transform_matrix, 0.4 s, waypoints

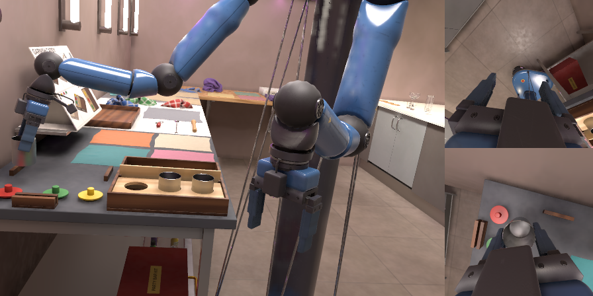R 624 -482 972, 29 -9 -95, -29 -96 0, 60. L 497 269 984, 0 0 -100, 0 -100 0, 94. Base. Camera 1032 581 1286, -73 -63 -26, -67 74 10
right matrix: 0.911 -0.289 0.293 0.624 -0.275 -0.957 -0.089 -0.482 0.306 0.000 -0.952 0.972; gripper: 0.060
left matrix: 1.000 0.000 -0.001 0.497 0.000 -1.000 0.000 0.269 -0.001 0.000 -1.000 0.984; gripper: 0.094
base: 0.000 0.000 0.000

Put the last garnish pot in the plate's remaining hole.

right matrix: 0.911 -0.289 0.293 0.554 -0.275 -0.957 -0.089 -0.356 0.306 0.001 -0.952 0.975; gripper: 0.054
left matrix: 1.000 0.000 0.000 0.496 0.000 -1.000 0.000 0.269 0.000 0.000 -1.000 0.984
